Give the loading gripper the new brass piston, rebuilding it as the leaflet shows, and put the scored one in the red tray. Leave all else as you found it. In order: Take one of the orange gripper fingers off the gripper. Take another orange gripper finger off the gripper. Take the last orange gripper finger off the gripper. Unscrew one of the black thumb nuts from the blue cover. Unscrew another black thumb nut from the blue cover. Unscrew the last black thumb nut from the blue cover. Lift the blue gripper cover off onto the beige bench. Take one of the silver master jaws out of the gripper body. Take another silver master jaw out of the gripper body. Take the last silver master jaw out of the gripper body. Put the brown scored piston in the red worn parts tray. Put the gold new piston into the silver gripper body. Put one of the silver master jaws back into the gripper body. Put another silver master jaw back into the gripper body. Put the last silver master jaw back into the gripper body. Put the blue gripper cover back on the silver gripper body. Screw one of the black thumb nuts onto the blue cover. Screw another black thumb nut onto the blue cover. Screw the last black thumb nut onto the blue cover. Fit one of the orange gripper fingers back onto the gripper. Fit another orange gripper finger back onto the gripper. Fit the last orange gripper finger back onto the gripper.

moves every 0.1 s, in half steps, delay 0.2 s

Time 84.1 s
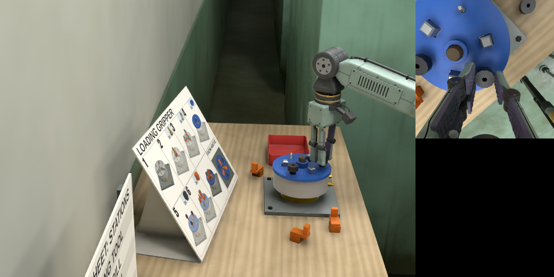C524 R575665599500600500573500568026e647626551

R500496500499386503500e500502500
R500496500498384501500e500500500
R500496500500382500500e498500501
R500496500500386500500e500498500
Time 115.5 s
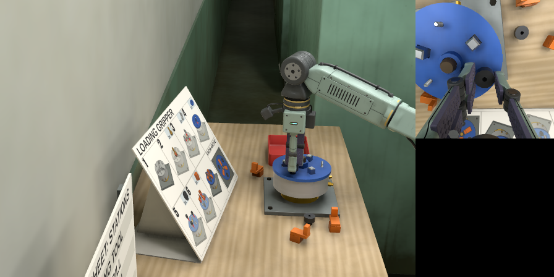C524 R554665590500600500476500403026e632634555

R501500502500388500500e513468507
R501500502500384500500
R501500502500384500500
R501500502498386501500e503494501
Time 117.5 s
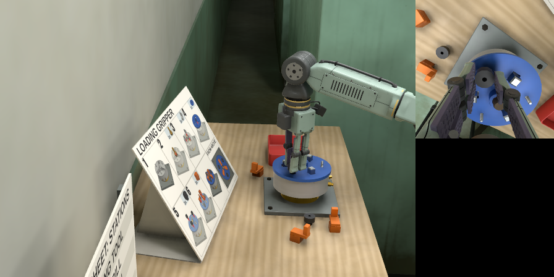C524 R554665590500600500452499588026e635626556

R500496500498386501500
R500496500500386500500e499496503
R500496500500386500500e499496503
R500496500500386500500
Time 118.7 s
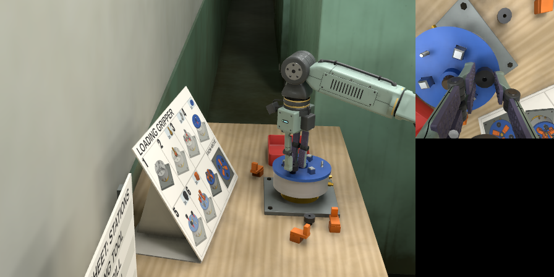C524 R554665590500600500430500429026e635626557

hold
R500502500499508498500
R500502500500546500500
R500502500500588500500
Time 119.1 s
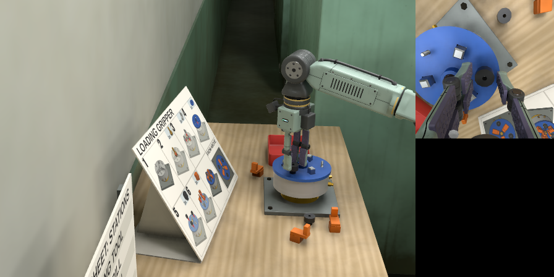C524 R554664590500600500430500429034e635625557

R500502500500612500500e489526493
R500500500500616500500
R500500500500614500500e492518496
R500500500500614500500e500500500
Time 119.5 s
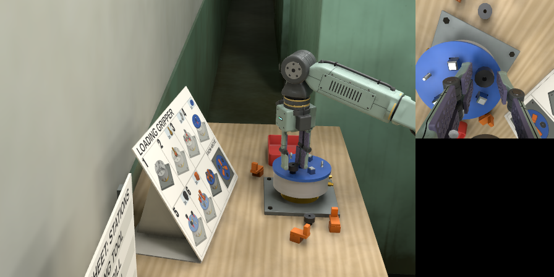C524 R554665590500600500404500473034e633630556

R500500500499616498500
R502500499499614498500e500500500
R500502500502616499500e502496499
R500500500500616500500
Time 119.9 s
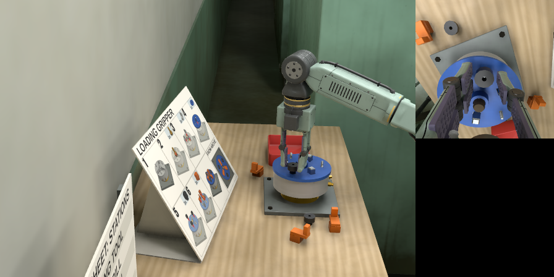C524 R554664590500600499414500552034e632632555

R500500500500616500500e502498499
R500502500500616500500e503496501
R500498500500616500500e501496502
R501500502502614499500e500498500
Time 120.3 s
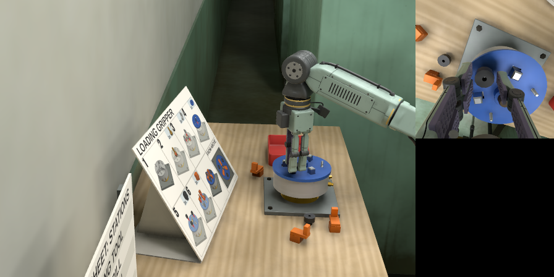C524 R554665590499600500480500598034e632632555

R500500500500616500500e497504499
R500502500500614500500e500500500
R500502500499618498500e499498503
R500500500499616498500e496502501
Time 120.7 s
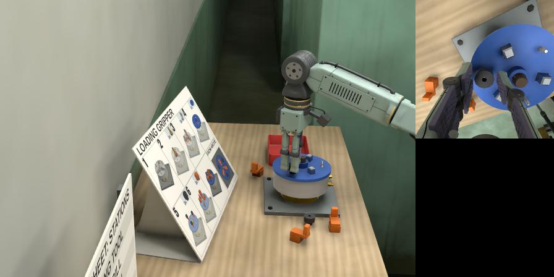C524 R554665590499600500557500582034e633632555

R500500500500614500500e501494502
R500500500502614499500e500498500
R500498500500616500500e498502501
R500500500500618500500e500500500
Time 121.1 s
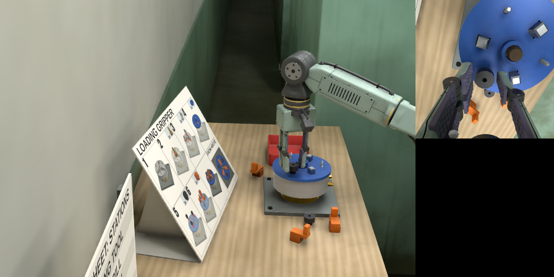C524 R554665590500600500599500513034e633632555

R500502500500616500500e498502501
R500500500502616499500e500498500
R500502500502614499500e500498500
R500500500500614500500e497506499
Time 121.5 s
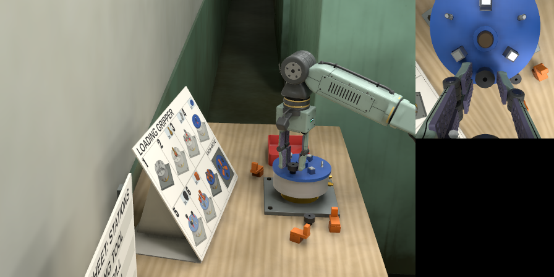C524 R554665590500600500577500436034e632632555

R500500500500614500500e491520499
R500500500500610500500
R500500500500572500500
hold
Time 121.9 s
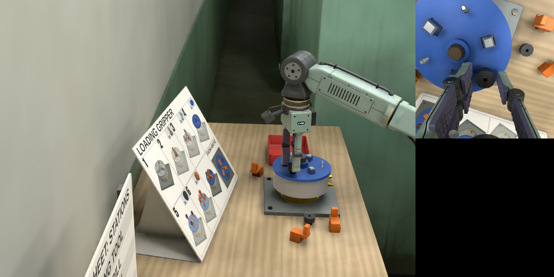C524 R554665590501600500506500400034e632633555

hold
R500500500500500500483
Re503490501
hold
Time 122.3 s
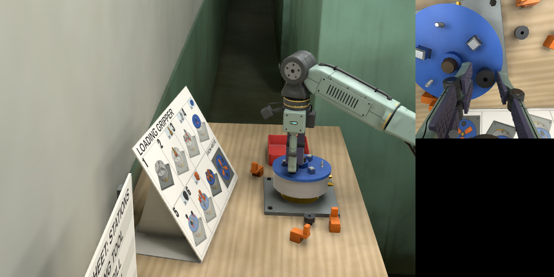C524 R554665590500600500475500403034e630636555

hold
hold
hold
hold
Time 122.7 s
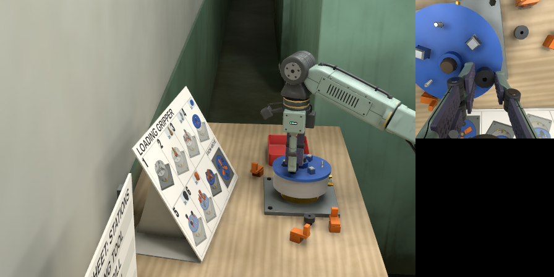C524 R554665590500600500474500403026e631635555

hold
R500500500500492500500
R500500500500454500500
R500500500500412500500e507482502
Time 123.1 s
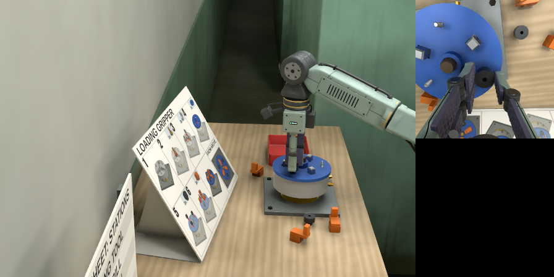C524 R554665590500600500474500403026e631635555

R501500502500390500500
R501498502500386500500e514470504
R501498502500384500500
R501498502498384501500e515466508
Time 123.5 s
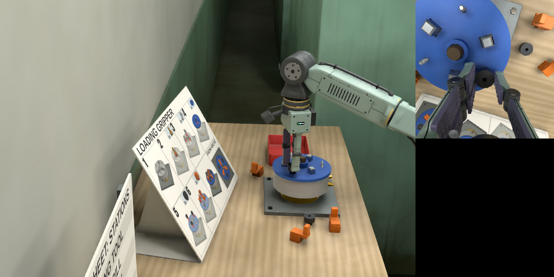C524 R554665589501600500525500403026e632633555

R501498502498384501500
R501498502498386501500e503492503
R501498502500384500500
R501498502500384500500e497504499
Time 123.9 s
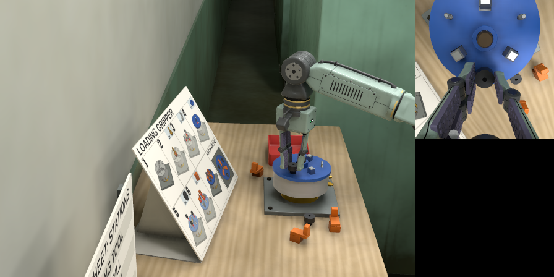C524 R554665589500600501583500444026e635627556

R501498502500386500500
R499498503500384500500e498500501
R498498501500384500500e500502500
R498498501500382500500
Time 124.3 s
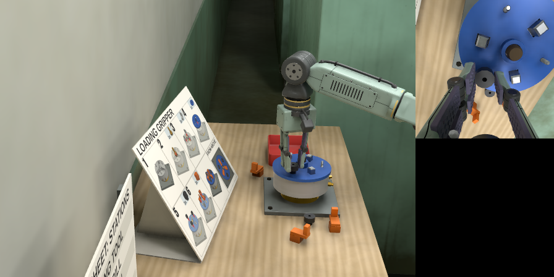C524 R554665590500600500595500532026e635627556

R500498500498384501500e499504498
R500498500498384501500
R500496500498384501500e497506499
R500496500499386503500
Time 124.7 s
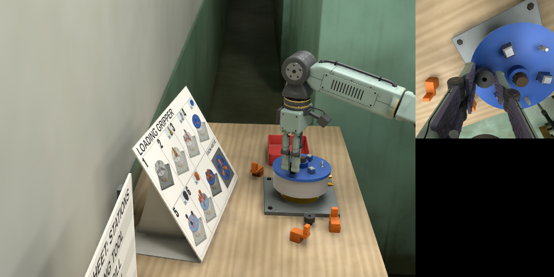C524 R554665590500600501550500587026e635627556

R500496500498384501500
R500496500498386501500e499496503
R500496500498384501500
R500496500498386501500e496502501
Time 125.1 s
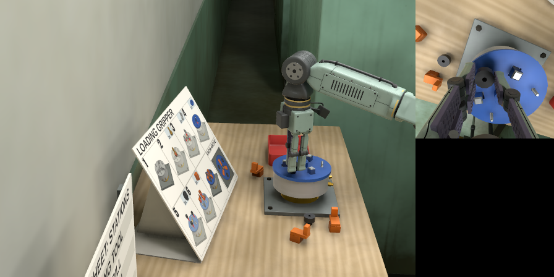C524 R554665590500600500461500592026e635626556

R500496500498384501500
R500496500498386501500e496502501
R500496500500384500500
R500496500500386500500e498500501
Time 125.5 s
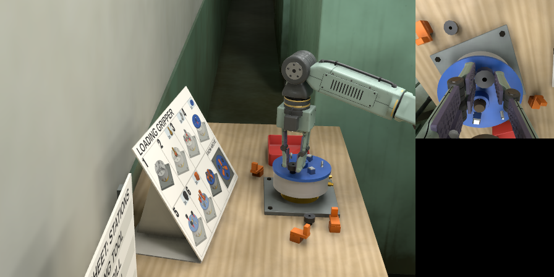C524 R554665590500600500410500543026e635626556

R500496500500386500500
R500496500500390500500e501494502
R500496500498430501500
hold
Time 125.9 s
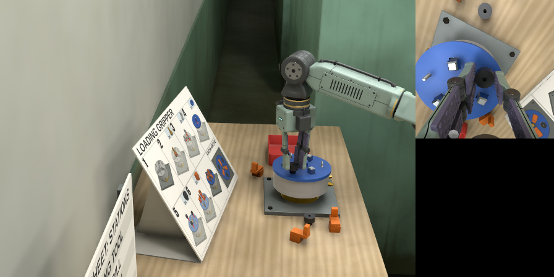C524 R554665590500600500411500454026e635626556

R500496500500496500500
hold
R500496500500500500514
R500496500500500500508
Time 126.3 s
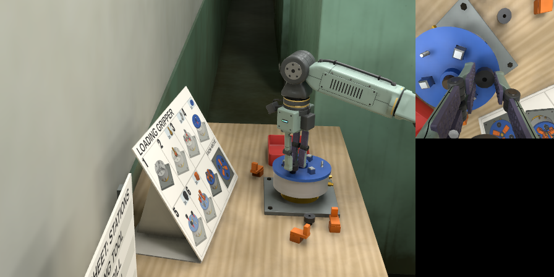C524 R554665590501600500430500429026e635625557

hold
hold
R500502500500508500500
R500500500500546500500
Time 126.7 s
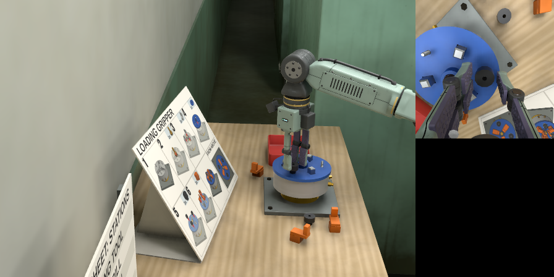C524 R554664590500600500430500429034e635625557

R500500500500588500500
R500502500500608500500e489530493
R500502500500612500500
R502500499500616500500e497506499
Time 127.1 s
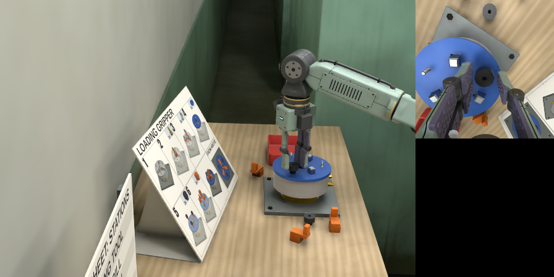C524 R554664590500600500407500463034e634628556

R500500500499616498500e503494501
R500500500499614498500
R500502500502614499500e500500500
R500502500502616499500e504498499
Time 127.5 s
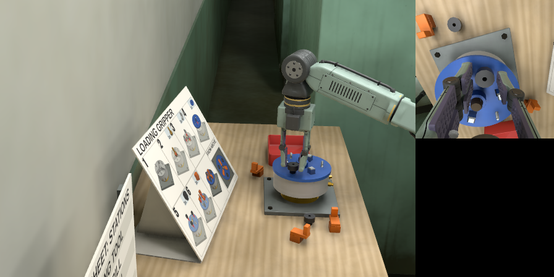C524 R554664590499600499406500534034e633631555

R502498499500616500500e500500500
R501500502500616500500e500498500
R498502501500614500500e498500501
R500500500500614500500e500498500
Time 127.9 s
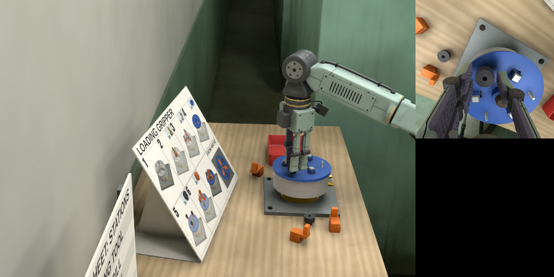C524 R554664590499600500470500595034e633632555

R500500500500616500500e500500500
R500500500500616500500e497506499
R500500500499616498500e501498502
R500500500499614498500e499496503
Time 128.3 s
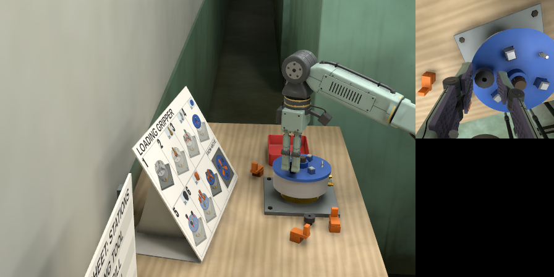C524 R554665590499600500540500592034e633631555

R500500500500616500500e498500501
R500500500502614499500e502500499
R500502500502614499500e497504499
R500500500500614500500e500498500
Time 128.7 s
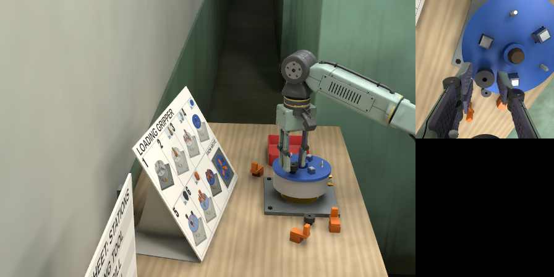C524 R554665590500600500597500523034e633632555

R500500500500614500500e500500500
R500500500500616500500e498504501
R500500500500618500500e501496502
R500500500500614500500e500498500
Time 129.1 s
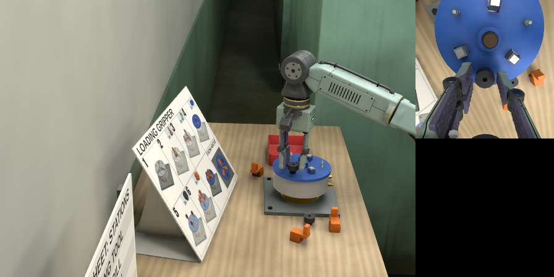C524 R554665590500600500583500444034e633631555

R502500499500614500500e495512497
R500502500500614500500e491522497
R500502500500608500500e498500501
R500498500500568500500e505484503
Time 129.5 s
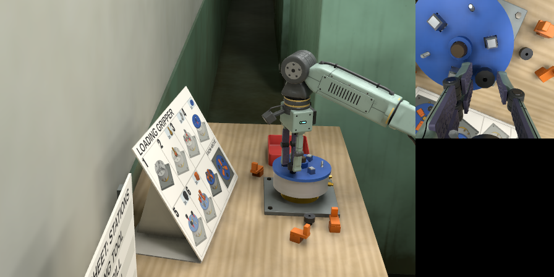C524 R554665590500600500515500401034e632633555

R500498500500526500500
hold
R500502500500500500483
hold
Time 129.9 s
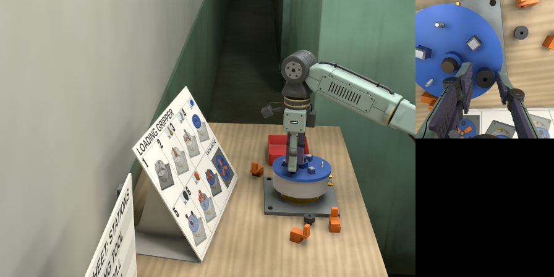C524 R554665590500600500475500403034e632632555

hold
hold
hold
hold
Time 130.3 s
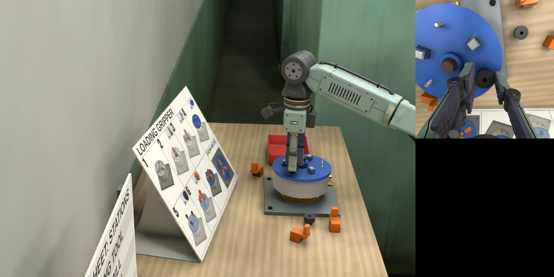C524 R554665590500600500475500403027e632632555

hold
hold
R500500500500494500500
R500500500500456500500e503488503
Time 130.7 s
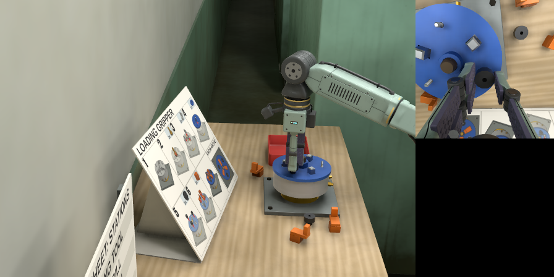C524 R554665590500600500475500403026e632632555

R500498500500412500500e508476506
R500498500500388500500e511466509
R500498500500386500500
R500498500500386500500e503494501
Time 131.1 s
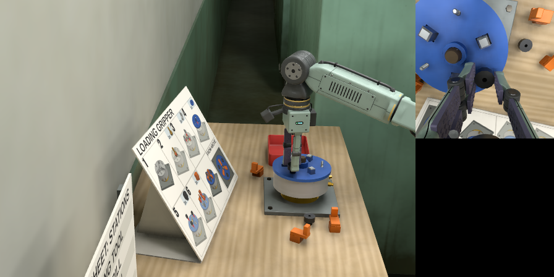C524 R554665590500600500516500401026e633630555

R500498500500384500500
R500498500498384501500e500500500
R500498500498386501500
R500498500500382500500
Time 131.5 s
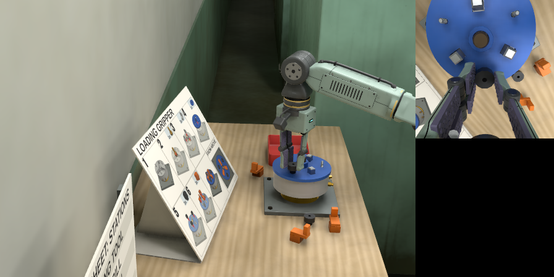C524 R554665590500600501582500443026e634627556

R500498500500384500500e500500500
R500498500498384501500
R500498500498388501500e497504499
R500498500498386501500
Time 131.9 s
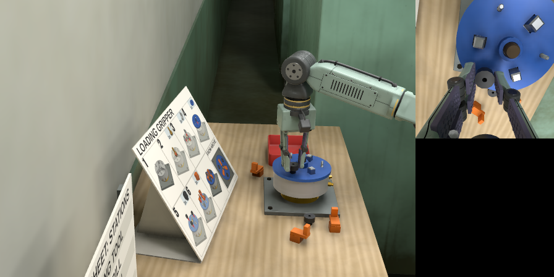C524 R554665590500600501599500513026e635626556

R500498500498384501500e500500500
R500496500498384501500e500502500
R500496500498384501500
R500496500498382501500e500500500
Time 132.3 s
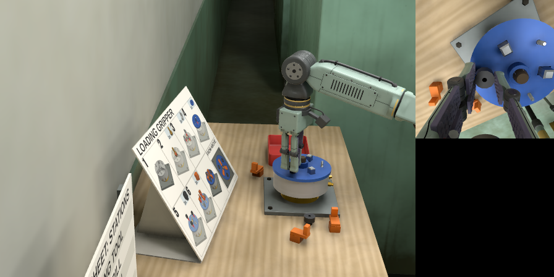C524 R554665590500600500550500586026e635626556

R500496500498384501500
R500496500498386501500e498502501
R500496500498386501500
R500496500498384501500e499498503
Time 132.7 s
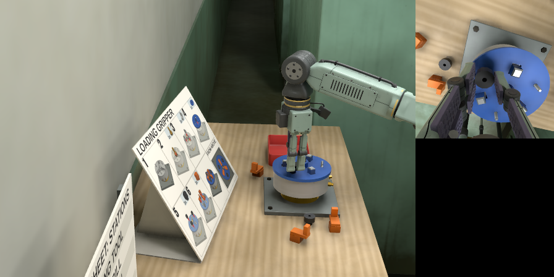C524 R554665590500600500470500595026e635626556

R500496500498384501500e498502501
R500496500498386501500
R500496500500384500500e496500501
R500496500500384500500
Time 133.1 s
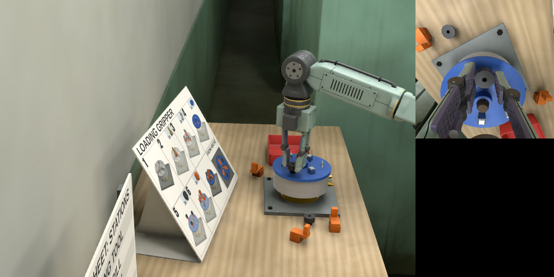C524 R554665590500600500410500543026e635627556

R500496500500384500500e499496503
R500496500498384501500e499496503
R500496500498394501500e496504499
R500496500500430500500
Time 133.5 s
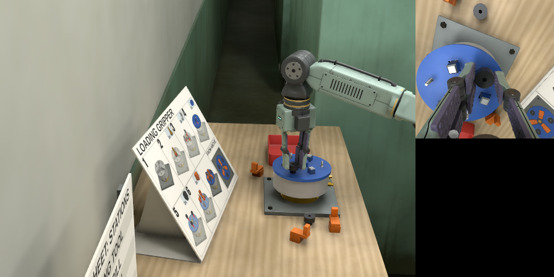C524 R554665590500600500407500463026e635626556

R500496500500472500500
hold
hold
R500496500500500500514
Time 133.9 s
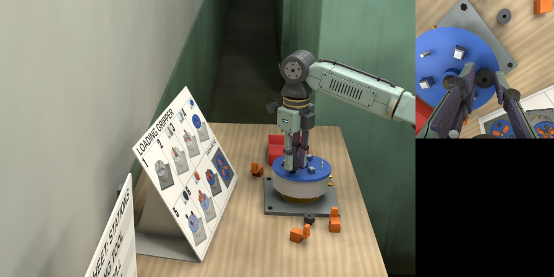C524 R554665590501600500430500429026e634627556

R500496500500500500508
hold
hold
R500500500500508500500
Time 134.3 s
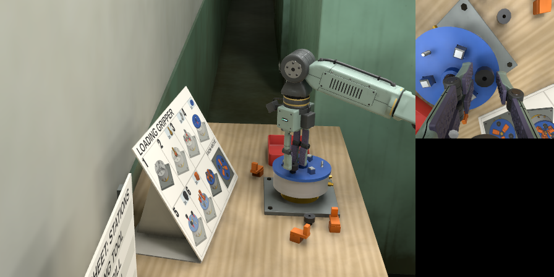C524 R554664590501600500430500429033e634626556

R501500502500546500500
R501500502500588500500
R500502500500610500500e489530493
R499502498500612500500e494520495
